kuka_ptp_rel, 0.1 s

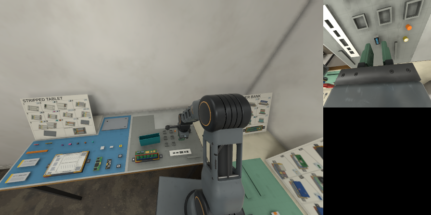R joints -10 27 121 0 32 90, 434 68 867, -1 0 -100, 99 17 -1, 24. Torso joints 498. Base. Camera 22 173 1530, 72 6 -69, 8 -100 0

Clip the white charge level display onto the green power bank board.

; hold
